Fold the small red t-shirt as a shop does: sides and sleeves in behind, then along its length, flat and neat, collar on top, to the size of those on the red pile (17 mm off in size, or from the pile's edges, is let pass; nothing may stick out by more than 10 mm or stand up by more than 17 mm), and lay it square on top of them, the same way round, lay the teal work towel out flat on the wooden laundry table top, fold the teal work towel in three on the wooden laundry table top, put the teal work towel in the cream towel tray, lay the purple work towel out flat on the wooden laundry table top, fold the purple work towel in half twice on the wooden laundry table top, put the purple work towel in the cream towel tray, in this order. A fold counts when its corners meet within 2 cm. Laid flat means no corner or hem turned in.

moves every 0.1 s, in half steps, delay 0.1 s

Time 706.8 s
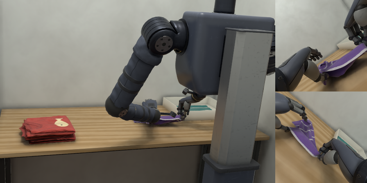C514 R570638675489599502454493588000t516546623i521559625m504556625r488554622l472556610e658555636 L529635673500568573506573432062t515492624i521415626m504415625r488414621l472412609e486594559

hold
R501500498 L498500499500498500500
R501500496 L496500501
R502500492 L494500500500498500500
R503498490e504496501 L490498499500496500500
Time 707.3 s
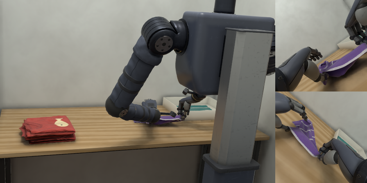C514 R571638674489599502454493588000t516546623i521559625m504556625r488554622l472556610e658556636 L528635673499568573507573432062t515492624i521415626m504415625r488414621l472412609e486594558

R503500490e504496501 L490498499
R504500493e504498499 L492498500500498500500
R504500495 L491498502500498500500
R502500494 L494500500500498500500
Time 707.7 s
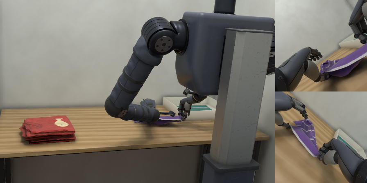C514 R571638672489599502454493588000t516546623i521559625m504556625r488554622l472556610e658555636 L526635673498568573508573432062t515492624i521415626m504415625r488414621l472412609e486594558

hold
hold
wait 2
L501502498t500494500i500505500m500505500r500505500l500504500
L501504496
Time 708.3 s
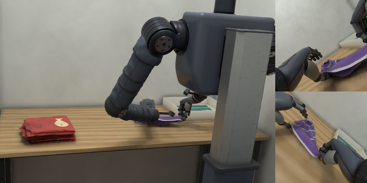C514 R571638672489599502454493588000t516546623i521559625m504556625r488554622l472556610e659555636 L525635673497568573509573432062t515492624i521415626m504415625r488414621l472412609e486594558

L502504494m500505500r500505500l500504500
L499504496t500496500i500505500m500505500r500505500l500504500
L499504496t500496500i500505500m500505500r500505500l500504500
L501506496t500496500i500505500m500505500r500505500l500504500
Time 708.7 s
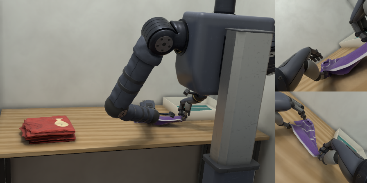C514 R571638672489599502454493588000t516546623i521559625m504556625r488554622l472556610e659555636 L525636672497568573509573432048t515485624i521422626m504422625r488421621l472419610e486594557

L501506496t500496500i500505500m500505500r500505500l500504500
L501504496t500496500i500506500m500505500r500505500l500504500
L499504496t500496500i500506500m500505500r500505500l500504500
L499504496t500496500i500506500m500505500r500504500l500504500
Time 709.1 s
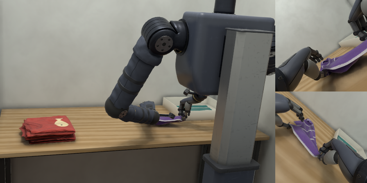C514 R571638672489599502454493588000t516546623i521559625m504556625r488554622l472556610e659555636 L526637671497568573509573432037t515481624i521429626m504429625r488428621l472424609e486595557

L499504496t500496500i500506500m500505500r500504500l500504500
L501504496t499496500i500506500m500505500r500504500l500504500
L501504496t499496500i500506500m500505500r500504500l500505500
L501504496t500496500i500506500m500505500r500504500l500505500
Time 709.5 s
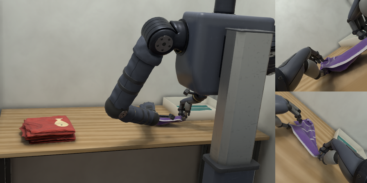C514 R571638672489599502454493588000t516546623i521559625m504556625r488554622l472556610e659555636 L526638670497568573509573432024t515475624i521437626m504436625r488433621l472430610e486595556

L501504496t500495500i500506500m500505500r500504500l500505500
L502504494t500495500i500506500m500505500r500504500l500506500
L502504494t500495500i500506500m500505500r500504500l500506500
L499504496t500495500i500506500m500505500r500504500l500506500
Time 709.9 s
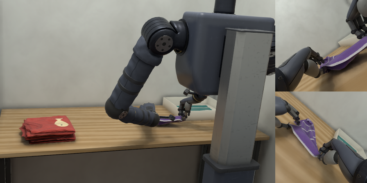C514 R571638672489599502454493588000t516546623i521559625m504556625r488554622l472556610e659555636 L526639669497568573509573432012t515470624i521444626m504442625r488438621l472437610e486595556

L499506496t500495500i500507499m500505500r500504500l500506500
L501506496t500495500i500507499m500505500r500504500l500506500
L501504496t500495500m500506500r500504500l501506500
Lt500495500i500503499m500506500r500504500l501506500
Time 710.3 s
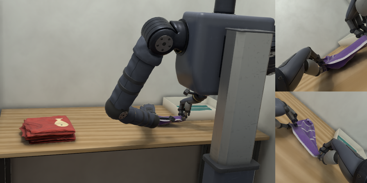C514 R571638672489599502454493588000t516546623i521559625m504556625r488554622l472556610e659555636 L526640668497568573509573432001t515465625i521451625m504448626r488443621l472444610e487595555

L501502498t500494499m500506499r500505500l500506500
Lt500496499m500502499r500506500l500505499
Lt500491497i499505498m500503498r500507500
Lt501486496i499507497m500504498
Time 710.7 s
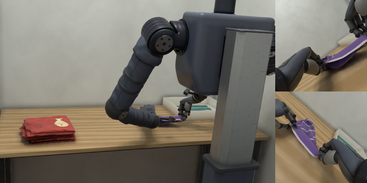C514 R571638672489599502454493588000t516546623i521559625m504556625r488554622l472556610e659555636 L526641668497568573509573432000t515465625i521451625m504451626r488449622l472451609e487595555

Lt501483495i499509497
Lm501504498
hold
hold
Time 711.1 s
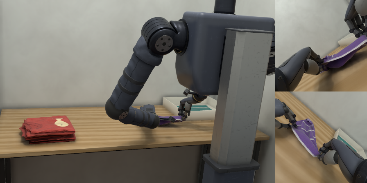C514 R571638672489599502454493588000t516546623i521559625m504556625r488554622l472556610e659555636 L526641668497568573509573432000t516463625i522451625m504451626r488453622l472451609e487595555

hold
Lm500505497
hold
R500498500 L500498500
R499496502 L500496500
R496492505501500502500 L498490501498500499500
R494486509503500503500 L498482501
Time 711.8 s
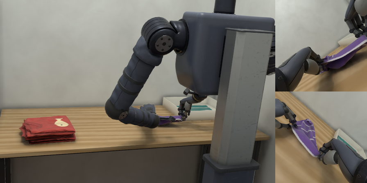C514 R571638672489599502454493588000t516546623i521559625m504556625r488554622l472556610e659555636 L526640668497568573509573432000t516463625i522451625m503451625r488453622l472451609e487595555

R492482512 L495474503496498499500
R489476518504498501500 L493466504495498496500e481490501
R486470521505498504500 L492458508495500496500
R484462522507498504500 L489450511493500496500
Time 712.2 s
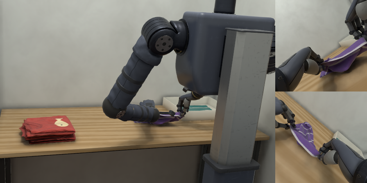C514 R569633675488599505453490588000t516546623i521559625m504556625r488554622l472556610e658554637 L525634669498570571511571430000t516463625i522451625m503451625r488453622l472451609e484594555

R482458526509498505500 L488446513492498498500
R482456528507500504500 L488444513492498498500
R480458528507500504500e488478513 L486444515492498498500
R478456529507498504500e488478513 L483444518492496498500
